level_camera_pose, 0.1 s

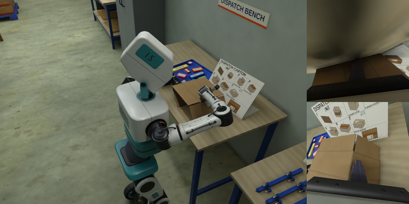R 354 1063 1266, 30 78 55, 36 44 -82, 0. L 268 1197 1467, 63 44 -64, 75 -15 64, 0. Base. Camera 2074, -2 64 77, 100 3 0
R589766566530578555536544418000 L567799617563544436575485564000 B500500500

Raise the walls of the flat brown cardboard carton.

R594760554529576559536549420000 L568799615561552440576483563000
